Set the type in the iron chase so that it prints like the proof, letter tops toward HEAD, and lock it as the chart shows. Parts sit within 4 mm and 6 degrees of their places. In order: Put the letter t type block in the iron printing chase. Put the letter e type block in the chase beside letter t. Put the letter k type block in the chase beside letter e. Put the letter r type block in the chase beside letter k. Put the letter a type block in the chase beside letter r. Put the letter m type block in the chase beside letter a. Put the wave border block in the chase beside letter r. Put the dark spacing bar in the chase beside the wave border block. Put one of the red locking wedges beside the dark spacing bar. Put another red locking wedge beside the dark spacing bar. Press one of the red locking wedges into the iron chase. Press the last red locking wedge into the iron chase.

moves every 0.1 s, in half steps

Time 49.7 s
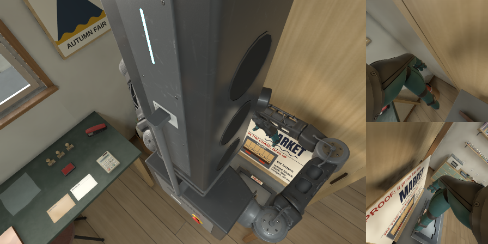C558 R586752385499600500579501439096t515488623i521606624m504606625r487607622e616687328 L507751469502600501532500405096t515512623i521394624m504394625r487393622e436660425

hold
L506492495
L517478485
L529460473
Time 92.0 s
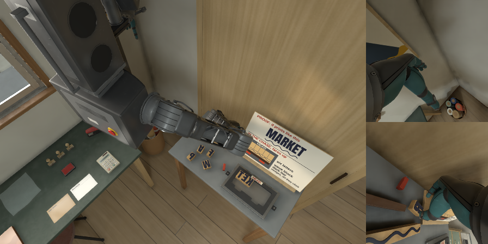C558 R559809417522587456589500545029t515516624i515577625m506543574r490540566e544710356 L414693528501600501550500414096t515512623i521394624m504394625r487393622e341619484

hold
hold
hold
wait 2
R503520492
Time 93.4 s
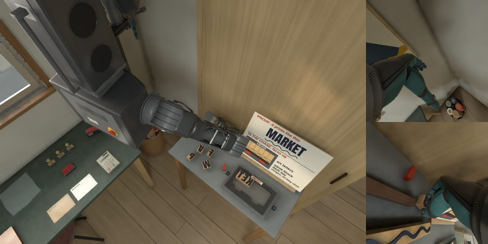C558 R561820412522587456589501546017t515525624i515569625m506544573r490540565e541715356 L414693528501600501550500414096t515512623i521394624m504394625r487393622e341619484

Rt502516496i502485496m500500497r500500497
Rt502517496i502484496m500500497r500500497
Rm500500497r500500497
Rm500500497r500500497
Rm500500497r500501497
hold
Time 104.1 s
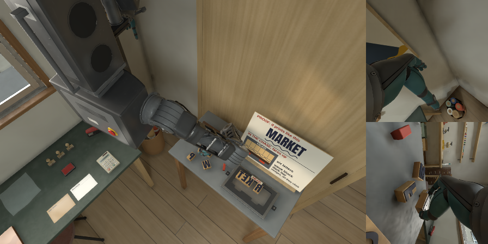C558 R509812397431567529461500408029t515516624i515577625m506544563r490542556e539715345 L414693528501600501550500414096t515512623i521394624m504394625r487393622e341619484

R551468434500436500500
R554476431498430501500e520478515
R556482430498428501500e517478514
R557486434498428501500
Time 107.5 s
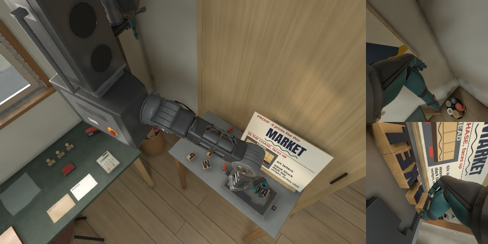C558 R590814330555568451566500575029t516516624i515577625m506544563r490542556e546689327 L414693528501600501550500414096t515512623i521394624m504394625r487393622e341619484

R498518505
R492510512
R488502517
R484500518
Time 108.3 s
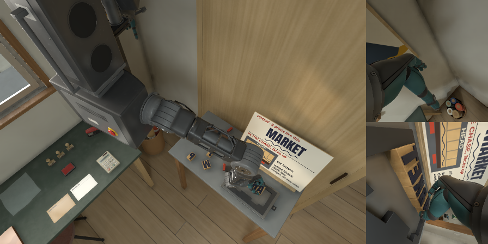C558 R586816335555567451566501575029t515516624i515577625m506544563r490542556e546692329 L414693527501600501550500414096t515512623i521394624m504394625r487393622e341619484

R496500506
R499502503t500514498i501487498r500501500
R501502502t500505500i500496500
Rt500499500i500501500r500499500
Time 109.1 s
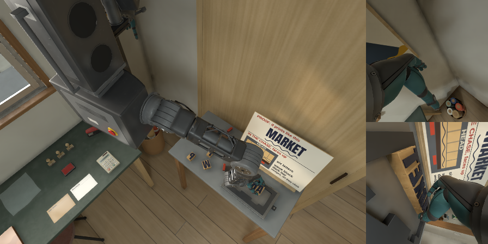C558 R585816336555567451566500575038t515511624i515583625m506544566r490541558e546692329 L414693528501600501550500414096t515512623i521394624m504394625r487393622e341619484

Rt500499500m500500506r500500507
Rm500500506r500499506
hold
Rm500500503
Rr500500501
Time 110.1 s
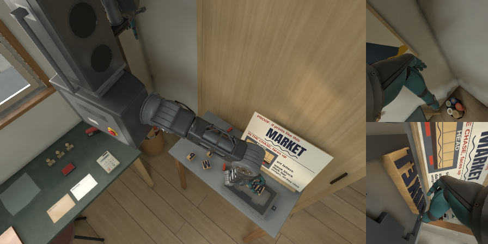C558 R585812336555567450567501574041t515509624i515585625m506544574r490540566e547689328 L414693527501600501550500414096t515512623i521394624m504394625r487393622e341619484

R471460529502534499500i500502500
R454468543502552499500
R447478551500564500500
R439484555498570501500
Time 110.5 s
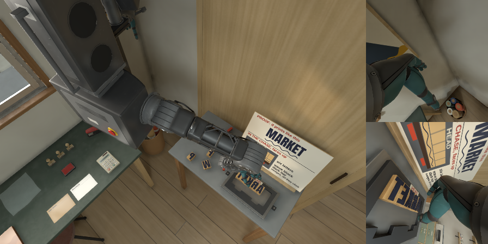C558 R575806344533568434590500544043t515507624i515586625m506544574r490540566e548687329 L414693528501600501550500414096t515512623i521394624m504394625r487393622e341619484

R438490555498572501500
R437492554498572501500
R438494553500572500500e501542550
R439496550500572500500e499540551
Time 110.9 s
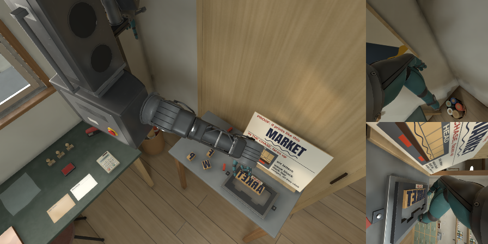C558 R560804355496568427600501495043t515507624i515586625m506544574r490540566e548695337 L414693528501600501550500414096t515512623i521394624m504394625r487393622e341619484

R439498550500572500500
R438502546498572501500
R437504545498572501500
R436504543498572501500
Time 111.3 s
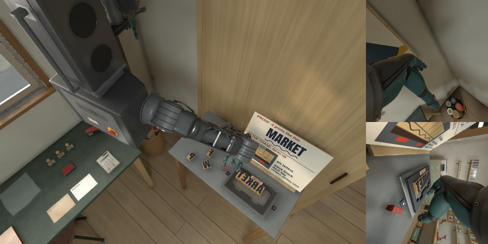C558 R546804364461567437585501447043t515507624i515586625m506544574r490540566e546703345 L414693528501600501550500414096t515512623i521394624m504394625r487393622e341618484

R433504542500572500500
R432508543500572500500
R432512538500570500500
R436516534500560500500e490518507
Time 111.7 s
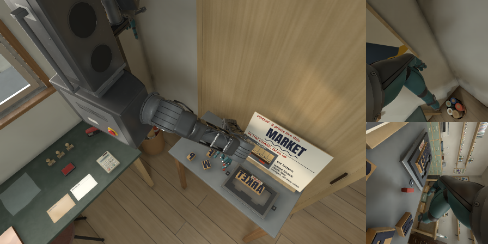C558 R531806374436567464549500413043t515507624i515586625m506544574r490540566e544709348 L414693528501600501550500414096t515512623i521394624m504394625r487393622e341618484

R445516523500550500500
R456518518501536502500
R467520509501522502500
R482514504501510502500
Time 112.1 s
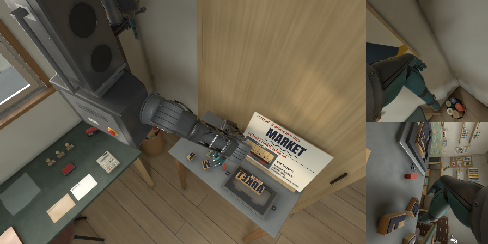C558 R522809377429567479528500404043t515507624i515586625m506544574r490540566e542712349 L414693528501600501550500414096t515512623i521394624m504394625r487393622e341619484

R494506501
hold
hold
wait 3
R488516497
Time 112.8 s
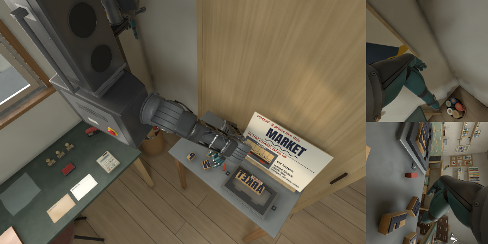C558 R521810377428567480528500404043t515507624i515586625m506544574r490540566e541712349 L414693528501600501550500414096t515512623i521394624m504394625r487393622e341619484

R474534492500502500500
R466544489
R473538490t500506500i500493500
R482528495t500512500i500487500
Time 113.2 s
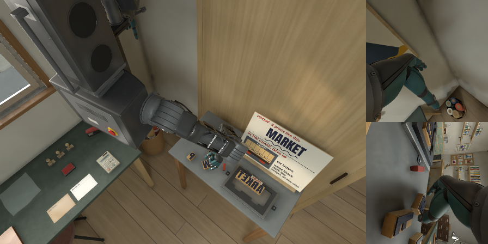C558 R516817376428567480527500404041t515508624i515585625m506544574r490540566e538717350 L414693528501600501550500414096t515512623i521394624m504394625r487393622e341619484

R487520495i500488500
R492512497t500509500i500495500
Rt501501500i501496500
Rt502508499i502490499m500500497r500501498
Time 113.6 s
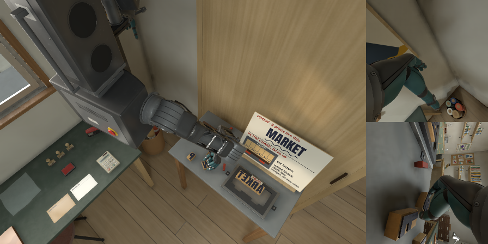C558 R514820375428567480527500404031t515515625i515577626m506544574r490540566e537718350 L414693528501600501550500414096t515512623i521394624m504394625r487393622e341619484

Rt502514498i502483497r500500497
Rt501516498i502483497m500500497r500500497
Rt501518497i502481496m500500497r500500497
Rm500500497r500500497
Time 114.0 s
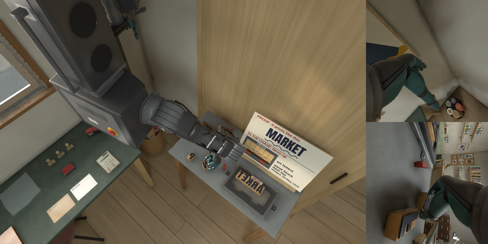C558 R514820375428567480527500404029t515516625i515576625m506544570r490540562e537718350 L414693527501600501550500414096t515512623i521394624m504394625r487393622e341619484

Rm500500497r500500497
Rm500500497r500501497
hold
R500496500m500500497r500501498
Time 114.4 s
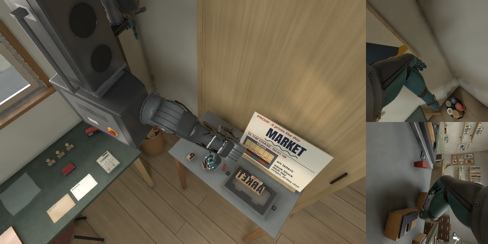C558 R514820375428567480527500404029t515516625i515576625m506544566r490541558e537718350 L414693528501600501550500414096t515512623i521394624m504394625r487393622e341619484

R500482500
R505466497500498500500t502518497m500501497r500501498
R522454490500484500500
R541450479500468500500
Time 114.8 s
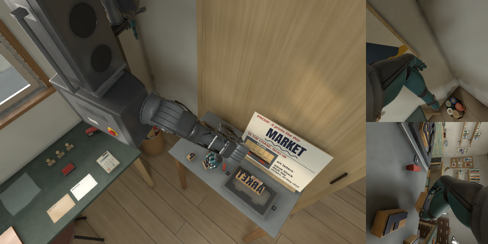C558 R517813374430567475534501406030t516516625i515576625m506545563r490542556e540715348 L414693528501600501550500414096t515512623i521394624m504394625r487393622e341619484

R562454467500450500500
R579464457498436501500
R585472454498430501500
R586480452500428500500
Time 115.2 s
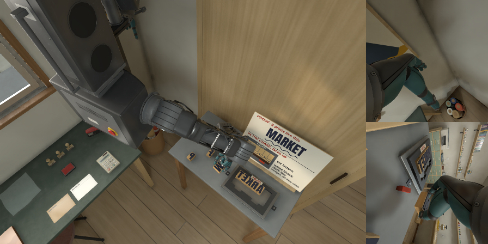C558 R534805364447567448571501430030t516516625i515576625m506545563r490542556e544707345 L414693528501600501550500414096t515512623i521394624m504394625r487393622e341619484

R585484450500428500500
R583486451499428498500e518456476
R583490451499430498500
R581492447500430500500
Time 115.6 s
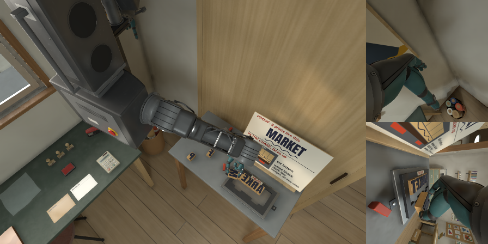C558 R553803353479567429596501473030t516516625i515576625m506545563r490542556e547699340 L414693528501600501550500414096t515512623i521394624m504394625r487393622e341619484

R580494445500430500500
R580496443500428500500
R581500442502428499500
R583502442502428499500
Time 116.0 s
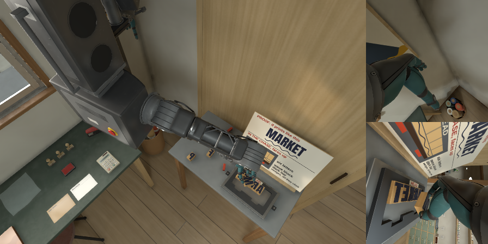C558 R571803342517567428597501523030t516516625i515576625m506545563r490542556e548689331 L414693528501600501550500414096t515512623i521394624m504394625r487393622e341619484

R583506442502428499500
R581508441502430499500
R571512445502438499500
R560516454500450500500
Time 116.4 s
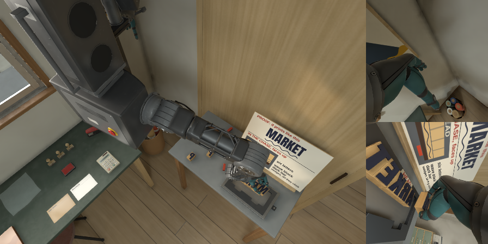C558 R588805332547567443577500564030t516516625i515576625m506545563r490542556e547682325 L414693527501600501550500414096t515512623i521394624m504394625r487393622e341619484

R541524470500464500500
R526524479500478500500
R511516490503488501500
R505506496
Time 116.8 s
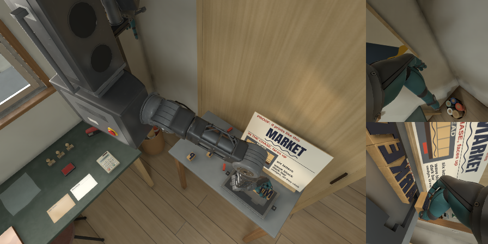C558 R593809328555568451566500575030t516516625i515576625m506545563r490542556e546684325 L414693528501600501550500414096t515512623i521394624m504394625r487393622e341619484

hold
hold
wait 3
R500512500
R499522498499500503500
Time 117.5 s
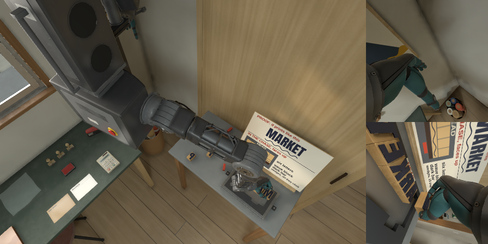C558 R593809328555568451566500575030t516516625i515576625m506545563r490542556e546685325 L414693527501600501550500414096t515512623i521394624m504394625r487393622e341619484

R496524502
R496516502t500518497r500501500
R495510504
R494506505
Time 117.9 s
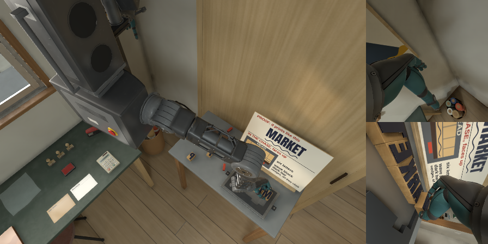C558 R592813328554568451566501575030t515516625i515576625m506545563r490543556e546688326 L414693528501600501550500414096t515512623i521394624m504394625r487393622e341619484

hold
R498504501
R500508500
R503512501
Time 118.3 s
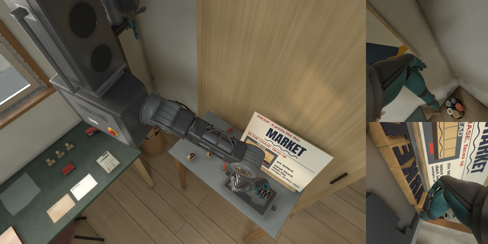C558 R592814329554568451566501575030t515516625i515576625m506545563r490543556e546689326 L414693528501600501550500414096t515512623i521394624m504394625r487393622e341619484

R505512502
R506510504
R503506503
R503504501t501514498i502486498
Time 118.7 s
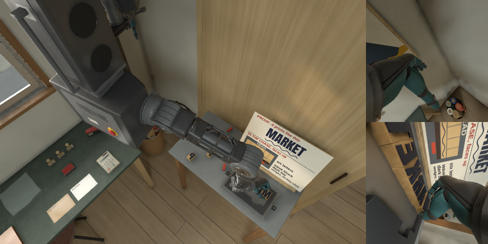C558 R593816329554568451566501575030t515516625i515576625m506545563r490543556e545692327 L414693528501600501550500414096t515512623i521394624m504394625r487393622e341619484

Rt500505500i500495500
Rt500499500i500501500
Rt500497500i500503500
Rt500495500i500505500
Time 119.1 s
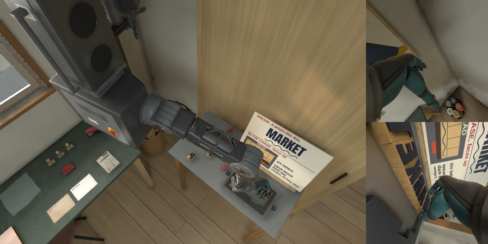C558 R593816329554568451566501575033t515513625i515578626m506545563r490543556e545692327 L414693528501600501550500414096t515512623i521394624m504394625r487393622e341619484

Rt500495500i500507500m500499505r500498504
Rt500497500i500506500m500498507r500499505
Rt500500499i500503500m500499508r500499505
Rt500501500i500500499m500500506r500499505
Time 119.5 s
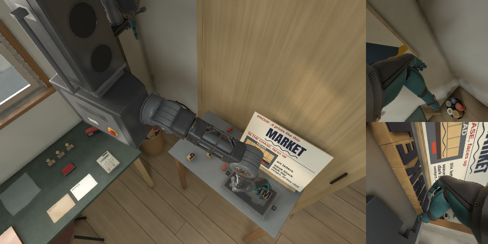C558 R593816329554568451566501575039t515510625i515584626m507543570r490542561e545692327 L414693528501600501550500414096t515512623i521394624m504394625r487393622e341619484

Ri500499500m500501504r500499504
Rr500499504
Rm500500501
hold
R500498500
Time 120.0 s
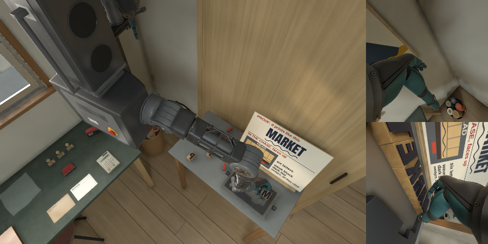C558 R593816329554568451566501575038t515510625i515584626m506544574r490540566e545692327 L414693528501600501550500414096t515512623i521394624m504394625r487393622e341619484

R500482500
R499466503t500504500i500494500
R488456521499500498500t500501500i500499500
R468460546t500506499i500493499m500500499r500500499
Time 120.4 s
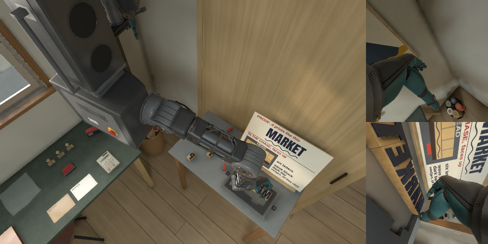C558 R592811331554568451566501575035t515512625i515580626m506543574r490540566e546687325 L414693527501600501550500414096t515512623i521394624m504394625r487393622e341619484

R446470574502498499500t500503500i500495500m500500501r500499500
R434478590t500504500i500495500m500500501
R427484600501498497500t500504500i500497500
R426488603499496498500t500504500e506520522
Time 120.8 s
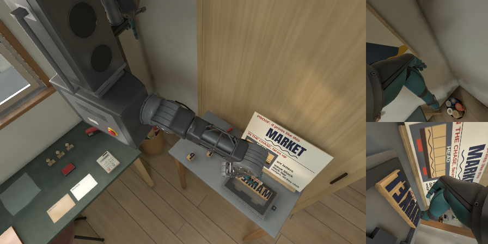C558 R579805348556568452565500576027t515517624i515575625m507543574r490540566e547685326 L414693528501600501550500414096t515512623i521394624m504394625r487393622e341619484

R425492601t500505499i500494499m500500499r500501499
R426492603500496500500t500501500i500499500m499500500r500501500
R425496601t500505499i501495499m500500499r500501499
R426498603500498500500t500499501i500502501m500500501r500500501
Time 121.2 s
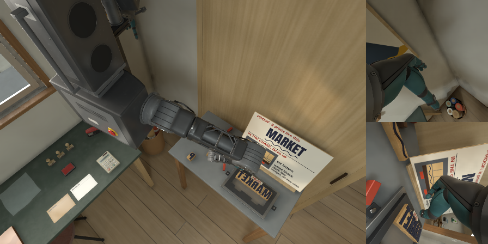C558 R564804368557568453563500577022t515521624i515571625m506543574r490541566e547692332 L414693527501600501550500414096t515512623i521394624m504394625r487393622e341619484

R427500604500498500500t500499500
R424502603500496500500e491560557
R426504603t500499500i500501500
R426506603499496498500
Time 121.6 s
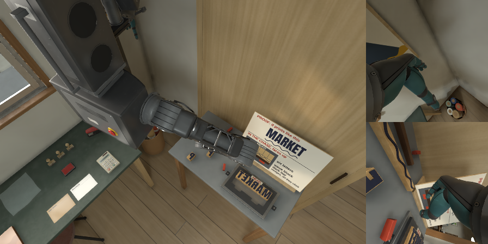C558 R548804390558568455562500579024t515520624i515574626m506543575r490540566e545704342 L414693528501600501550500414096t515512623i521394624m504394625r487393622e341619484

R428508602
R429510599500496500500e470560573
R440514589e470550569
R452516573500498500500e470542560
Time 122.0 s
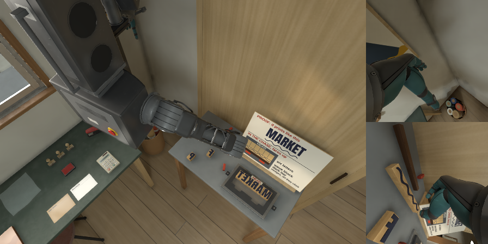C558 R534806409559567456560500580024t515520624i515574626m506543575r490540566e539717357 L414693528501600501550500414096t515512623i521394624m504394625r487393622e341619484

R469520547
R484520527500498500500
R494516511
hold
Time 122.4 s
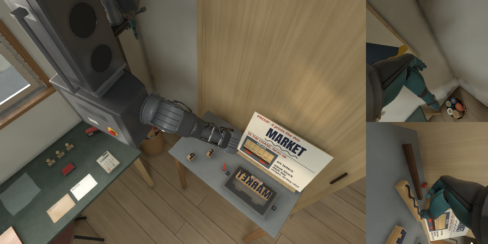C558 R529810416560567456559500581024t515520624i515574626m506543575r490540566e535722363 L414693528501600501550500414096t515512623i521394624m504394625r487393622e341619484

hold
hold
hold
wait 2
R512518492
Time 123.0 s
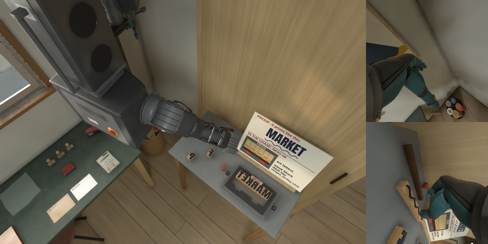C558 R529810416560567456559500581024t515520624i515574626m506543575r490540566e535722363 L414693528501600501550500414096t515512623i521394624m504394625r487393622e341619484

R524536485
R527542481
R523538483t500506500i500493500
R516530488t500512500i500487500
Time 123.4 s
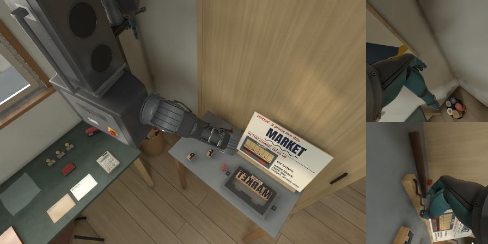C558 R534817413560567456559500581022t515521624i515572626m506543575r490540566e534723361 L414693528501600501550500414096t515512623i521394624m504394625r487393622e341619484

R511522490t500512500
R505510496t500505499i500495499m500500499r500500499
Rt501510497i502490496m500500497r500500497
R502500499t502517494i503483493
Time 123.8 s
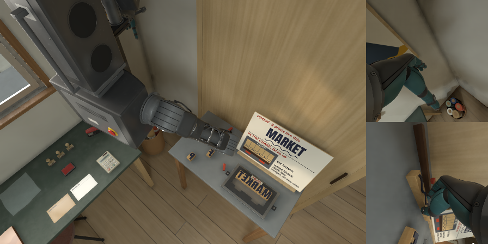C558 R535820412560567456559500581010t515529624i515564625m506543574r490540565e533723361 L414693528501600501550500414096t515512623i521394624m504394625r487393622e341619484

Rt502518494i503482493m500500497r500500497
Rt502519494i503482494m500500497r500500497
Rm500500497r500500497
Rm500500497r500500497
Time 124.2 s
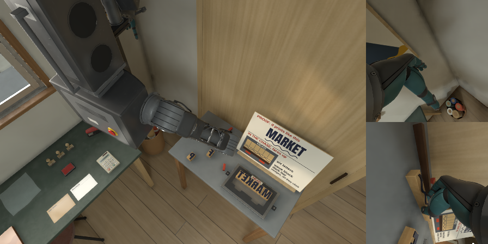C558 R536820412560567456559500581009t515530624i516563625m507544569r490540561e533723361 L414693528501600501550500414096t515512623i521394624m504394625r487393622e341619484

Rm500500497r500500497
hold
Rm500500497r500501498
R500496500
R500476500m500500497r500501498
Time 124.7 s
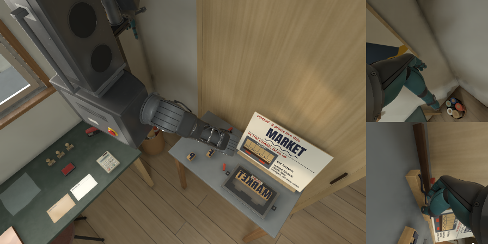C558 R535820412560567456559500581009t515530624i517563625m507544565r490541558e534723361 L414693528501600501550500414096t515512623i521394624m504394625r487393622e341619484

R503454497
R511444477e530464475
R521446451499502498500m500501499r499502499e535454462
R536454417499504498500
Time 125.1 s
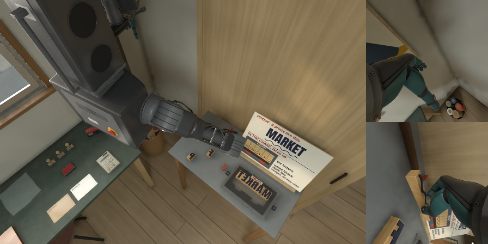C558 R537810407560567456559500581009t515530624i517563625m507544563r490542556e539716356 L414693528501600501550500414096t515512623i521394624m504394625r487393622e341619484

R545462393499504498500
R551472377497504497500
R551480377497504497500
R551486377499506498500
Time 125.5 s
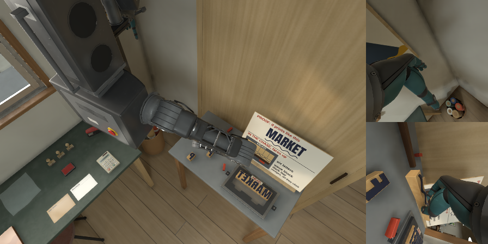C558 R548803384559566453562500579009t515530624i517563625m507545563r489544555e545704340 L414693528501600501550500413096t515512623i521394624m504394625r487393622e341619484

R553490376499506498500
R553494376
R551498377497504497500
R552502374497506497500
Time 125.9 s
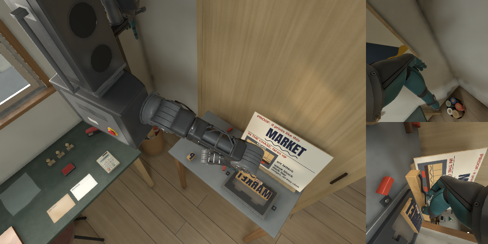C558 R559802359559564451564500577009t515530624i517563625m507545563r489544555e546691329 L414693527501600501550500413096t515512623i521394624m504394625r487393622e341619484

R550508380
R545512393499504498500
R535518413t503518494
R522522443499502498500
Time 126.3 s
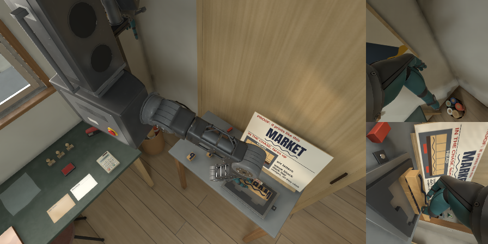C558 R568805337558563449566500575009t515530624i517563625m507545563r489544555e546686324 L414693528501600501550500414096t515512623i521394624m504394625r487393622e341619484

R514524465
R505518487
Re503504507
hold
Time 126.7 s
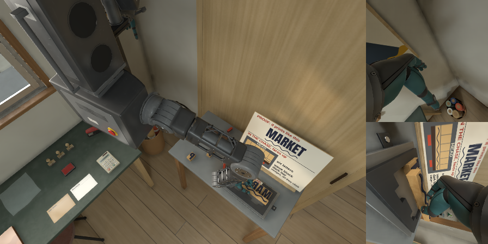C558 R570808332558563448567500574009t516530624i517563625m507545563r489544555e545689325 L414693528501600501550500414096t515512623i521394624m504394625r487393622e341619484

hold
hold
hold
hold
